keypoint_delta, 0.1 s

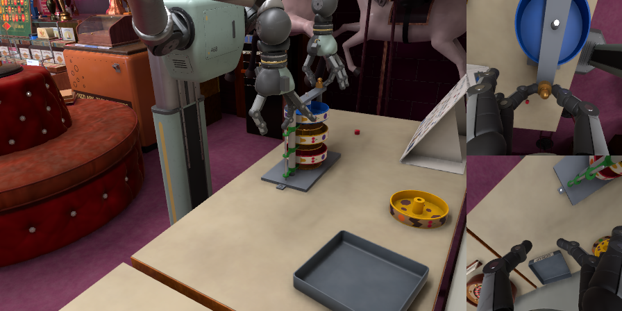R 80 338 867, -1 100 0, 91 1 41, 41, tips 0 -30 145, 23 102 129, 0 29 147, -23 98 133. L 260 324 1195, -3 100 -5, -86 0 51, 19, tips 0 20 145, 23 -79 145, 0 -16 146, -23 -78 145. Base. Camera 1385, -3 43 90, 100 6 0

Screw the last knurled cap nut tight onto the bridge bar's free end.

R500500500495500499504500502t500500499i500500500m500500500r500504496 L500498500499500500499501501t500500500i500500500m500500499r500500500 B500500500
